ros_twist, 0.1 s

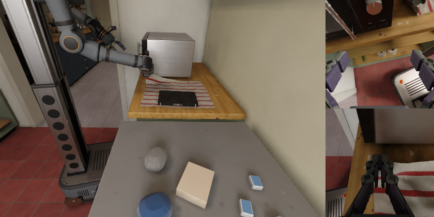R 444 26 932, 20 84 -51, 97 -24 -2, 2. L 296 227 1026, 69 -25 -68, -40 -91 -7, 106. Camera 282 -965 1273, 22 83 -52, 97 -24 3

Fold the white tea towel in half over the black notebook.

right_twist: {linear: {x: -0.055, y: -0.189, z: 0.094}, angular: {x: -0.25, y: 0.09, z: -0.31}}
right_gripper: {position: 0.000}
left_twist: {linear: {x: 0.000, y: 0.000, z: 0.000}, angular: {x: 0.00, y: 0.00, z: 0.00}}
left_gripper: {position: 0.106}
